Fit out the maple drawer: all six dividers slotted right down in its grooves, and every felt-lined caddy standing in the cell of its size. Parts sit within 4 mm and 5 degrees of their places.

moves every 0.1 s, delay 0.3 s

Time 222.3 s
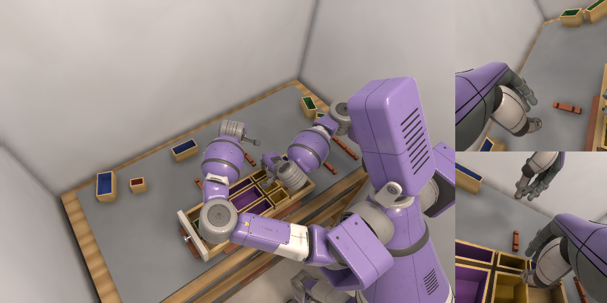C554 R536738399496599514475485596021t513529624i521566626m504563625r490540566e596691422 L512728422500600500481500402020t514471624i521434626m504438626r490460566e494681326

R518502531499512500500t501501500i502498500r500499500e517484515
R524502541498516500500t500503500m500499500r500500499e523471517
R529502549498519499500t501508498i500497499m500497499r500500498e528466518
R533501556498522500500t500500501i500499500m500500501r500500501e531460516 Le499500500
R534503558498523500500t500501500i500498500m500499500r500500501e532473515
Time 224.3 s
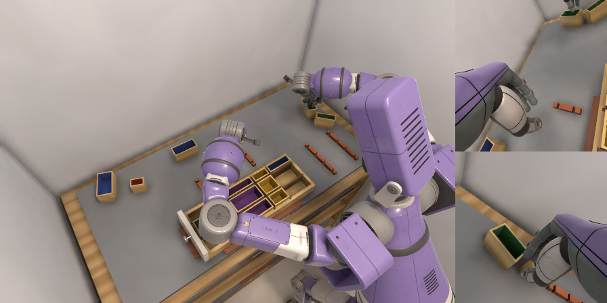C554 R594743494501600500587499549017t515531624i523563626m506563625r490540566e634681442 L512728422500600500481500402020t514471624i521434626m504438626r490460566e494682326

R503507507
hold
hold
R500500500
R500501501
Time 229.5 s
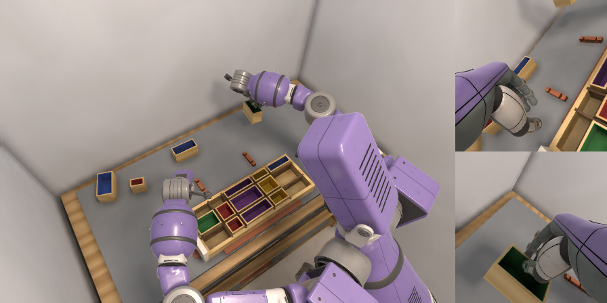C554 R522730470500600500578500563000t517543622i522558624m504555621r490540566e564679414 L463728364500600500512500401020t514471624i521434626m504438626r490460566e475682263

B501527539
B501522532
B500517524
B500512517
B500506508
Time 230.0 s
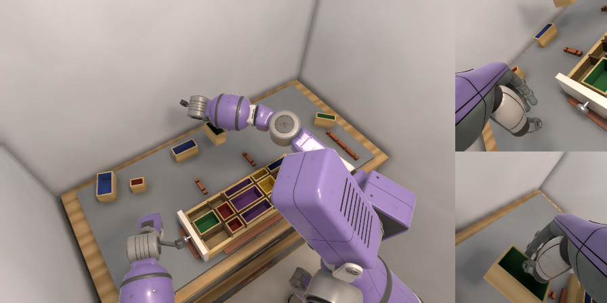C554 R486730443500600500567500574000t517543622i522558624m504555621r490540566e539679396 L445728329500600500528500404020t514471624i521434626m504438626r490460566e473682233

hold
hold
hold
hold
hold
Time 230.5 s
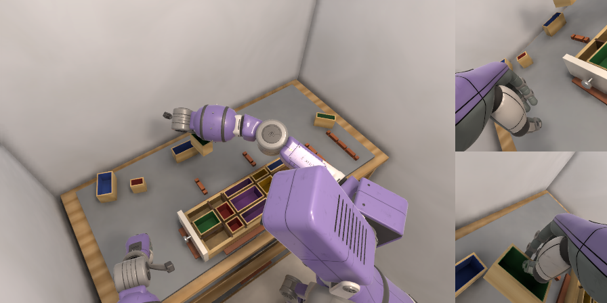C554 R478730435500600500564500577000t517543622i522558624m504555621r490540566e534679392 L442728319500600500532500405020t514471624i521434626m504438626r490460566e474682227

R500500496500494500500
R502500492500488500500
R504500486500480500500
R504501480500473500500
R504501475500466500500
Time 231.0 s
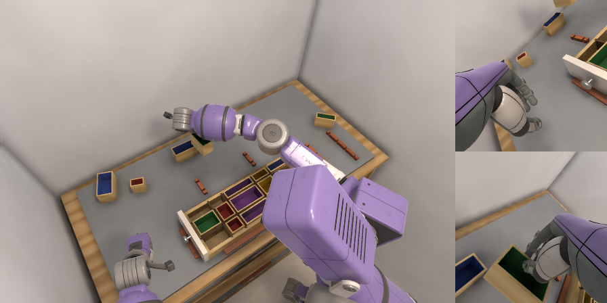C554 R478730434500600500559500580000t517543622i522558624m504555621r490540566e537677395 L442728320500600500532500405020t514471624i521434626m504438626r490460566e474682227

R504501473500463500500e534488520
R505501472500461500500e535490518
R505501472500462500500e533495516
R505502472500462500500e533498515
R505501472499462501500e531500513
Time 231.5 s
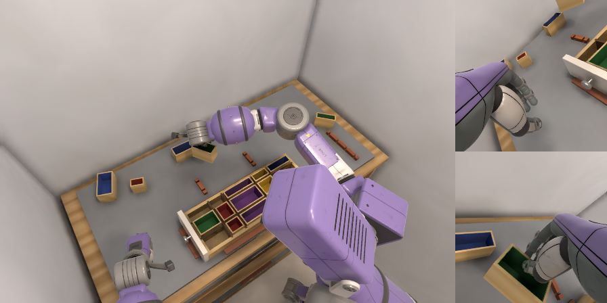C554 R480731423500600501510499599000t517543622i522558624m504555621r490540566e554672405 L442728320500600500532500405020t514471624i521434626m504438626r490460566e474682227

R505502472499462500500e530503512
R505501473500462500500e528504510
R504501473500463501500
R505501473499462501500
R505500473499462500500
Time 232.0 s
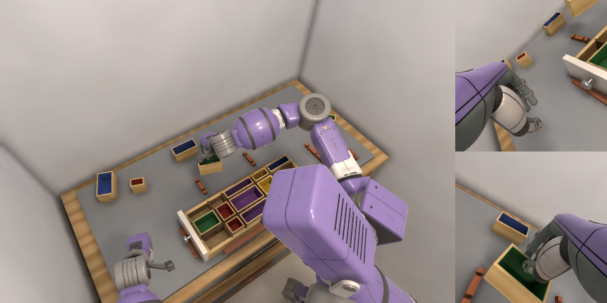C554 R482731409499600501446498584000t517543622i522558624m504555621r490540566e569672412 L442728319500600500532500405020t514471624i521434626m504438626r490460566e474682227

R505501473499462500500e518504504
R504502473499462501500
R504501472499462501500
R504501474499463500500
R504501474499462500500
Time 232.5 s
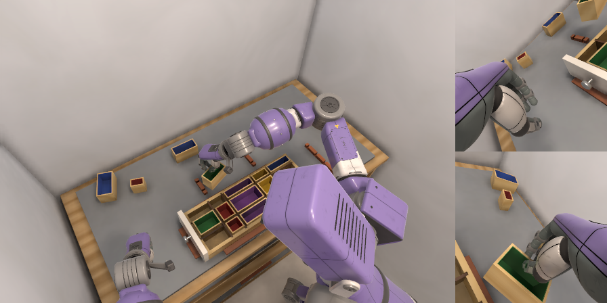C554 R485732395498600500405498531000t517543622i522558624m504555621r490540566e580675415 L442728320500600500532500405020t514471624i521434626m504438626r490460566e474682227

R504502474499462500500
R504501473499462500500
R504501473499462500500e486506499
R504501473499462500500e479506497
R504501473499461500500e476507496
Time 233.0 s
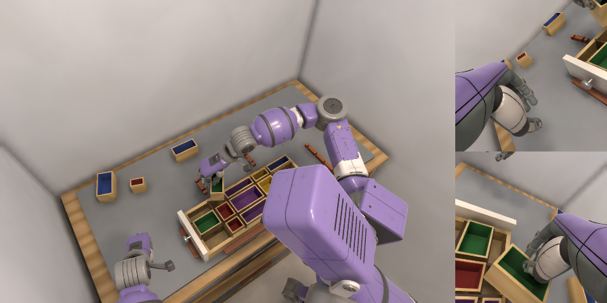C554 R487732381498600497406497466000t517543622i522558624m504555621r490540566e579679415 L442728320500600500532500405020t514471624i521434626m504438626r490460566e474682227

R504502473499461500500e472508495
R504500473499462500500
R504501473499462500500
R504501472499462500500
R504501473499463500500e464504484
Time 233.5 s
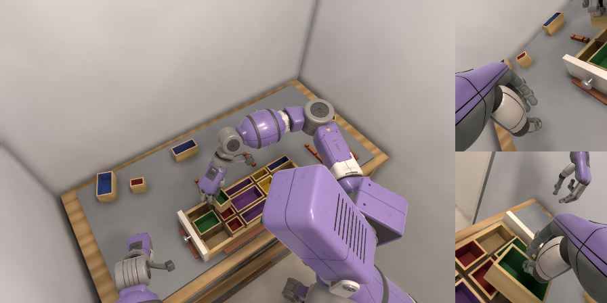C554 R489733367500600495448496415000t517543622i522558624m504555621r490540566e567682413 L442728320500600500532500405020t514471624i521434626m504438626r490460566e474682227

R504501472500461500500e461502480
R504501472500461500500e461500477
R504502473500463499500e462504475
R504501473500463500500e463501472
R504505475500466499500e467503472
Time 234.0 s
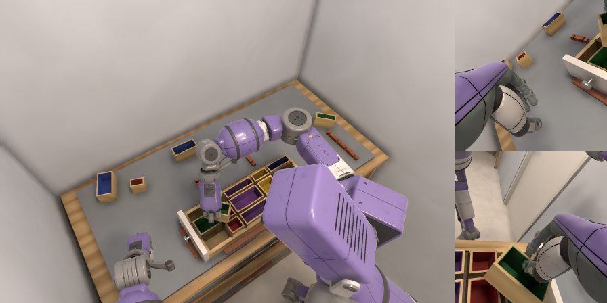C554 R491733353503600495514495401000t517543622i522558624m504555621r490540566e548685404 L442728320500600500532500405020t514471624i521434626m504438626r490460566e474682227

R503506479500471500500e473503475
R502510485500479499500e481506481
R501509491500488500500e488505488
R501506496500494500500e496501495
Re498500498
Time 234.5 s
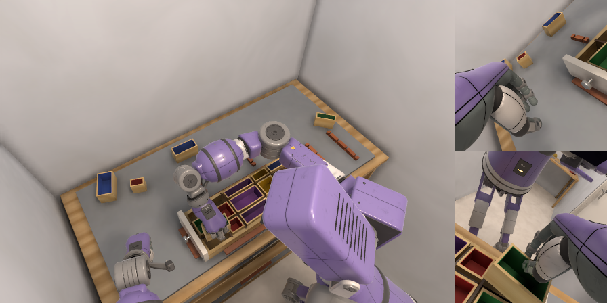C554 R493736340506600498566494425000t517543622i522558624m504555621r490540566e533687392 L442728319500600500532500405020t514471624i521434626m504438626r490460566e474682227

hold
hold
R500501500
R500503500501501500500
R501505500502501500500
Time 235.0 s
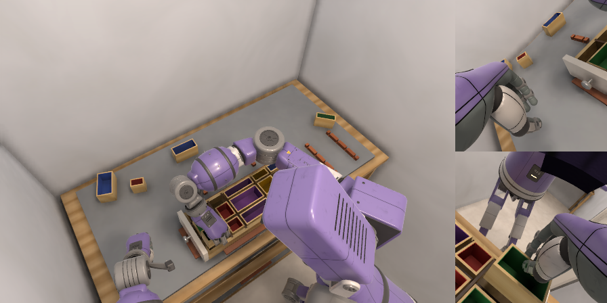C554 R493738339507600498572494431000t517543622i522558624m504555621r490540566e531687390 L442728319500600500532500405020t514471624i521434626m504438626r490460566e474682227

R501505500503501500500
R500506500503500501500
R500506499503500501500
R501506499
R501506499502501500500
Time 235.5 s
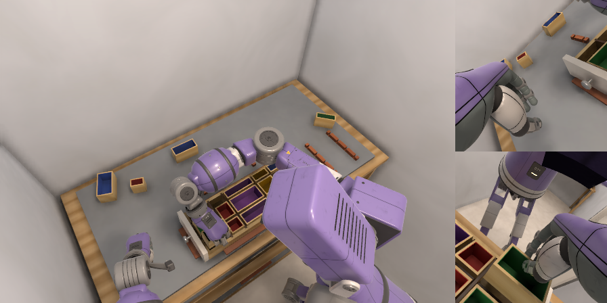C554 R493740339507600501571496430000t517543622i522558624m504555621r490540566e531688390 L442728319500600500532500405020t514471624i521434626m504438626r490460566e474682227

R501506500503501500500
R500506500
R500505500
R500505499501500500500
R500505498
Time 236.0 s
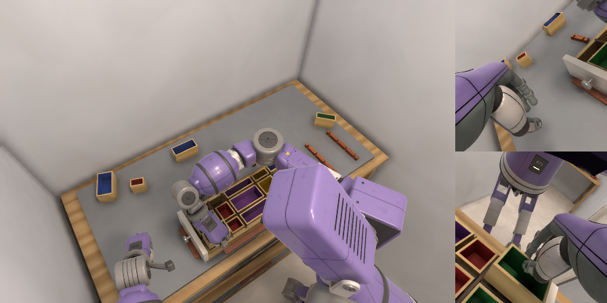C554 R494743339506600506571500429000t517543622i522558624m504555621r490540566e531689390 L442728320500600500532500405020t514471624i521434626m504438626r490460566e474682227

R499504497
R499504499499500500500
R500504501497500500500
R500505503496500500500
R500505503496500500500
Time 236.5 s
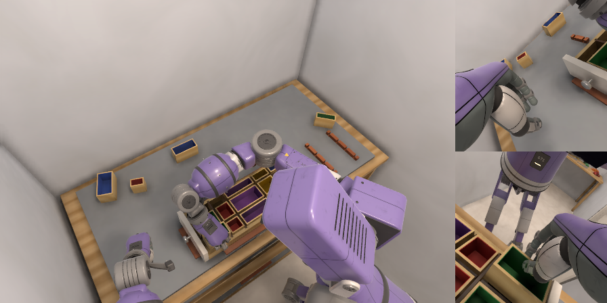C554 R493745338506600506571500429000t517543622i522558624m504555621r490540566e530690389 L442728319500600500532500405020t514471624i521434626m504438626r490460566e474682227

R500505503497500500500
R500506502498500500500
R500506501e500500500
R500506500
R500505500500500500500
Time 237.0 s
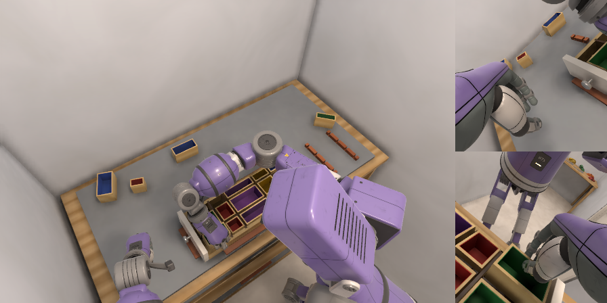C554 R493748339506600501571496430000t517543622i522558624m504555621r490540566e531693391 L442728319500600500532500405020t514471624i521434626m504438626r490460566e474682227

R500506500
R500506500
R500506500499500500500
R500506500
R500506501
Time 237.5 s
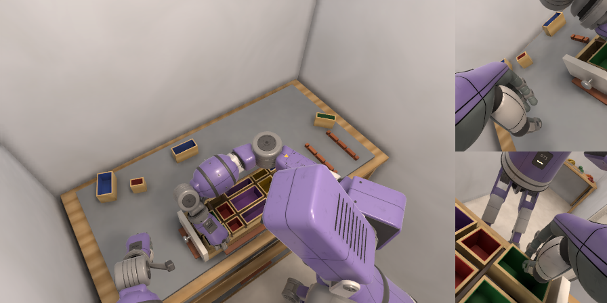C554 R493751339506600500571496430000t517543622i522558624m504555621r490540566e531694390 L442728319500600500532500405020t514471624i521434626m504438626r490460566e474682227

R500506501
R500505500
hold
hold
hold
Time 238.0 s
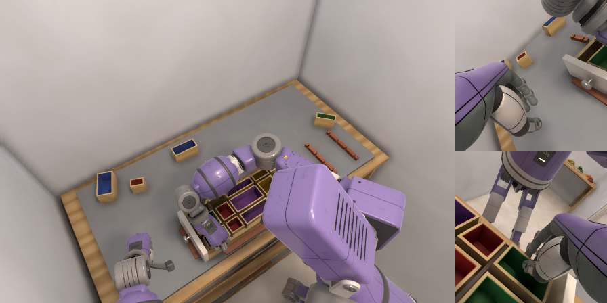C554 R493754339506600499571495430000t517543622i522558624m504555621r490540566e531696390 L442728319500600500532500405020t514471624i521434626m504438626r490460566e474682227

Rt499494500i500503500m500504500
Rt499495499i499503500
Rt500496499i499504500
Rt499493500i499503500m500505501
Rt498493502i500505500m500505502
Rt498496502i500503501m500502502
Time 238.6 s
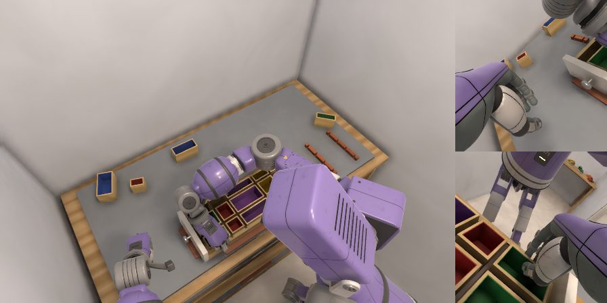C554 R493754339506600499571495430006t517539621i522561624m504558621r490540566e531696390 L442728319500600500532500405020t514471624i521434626m504438626r490460566e474682227

Rt499498502i500501501m500499501
Rt499497502m500499501
Ri500499500m500500501
hold
Ri499498500m500501501
hold
R500499501t501501500i503499500m503501501
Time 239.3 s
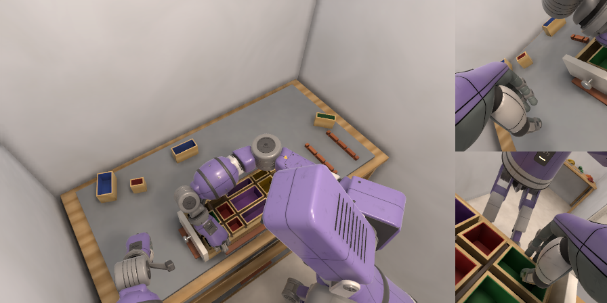C554 R493754339506600499571495430018t514529624i521564625m504562624r490540566e531696390 L442728319500600500532500405020t514471624i521434626m504438626r490460566e474682227

R500493501t501503499i503501500
R500483501t501508498i502498499m502498499r500500498
R502470502500502500500t501513497i500495499m500495498r500500497e505483506
R506462507500506500500t500498501i500500501m500501501r500500501e512478513
R515462520500515500500e529479528
R524471532500524500500i500502501m500503501e546484539
R531483540500530500500
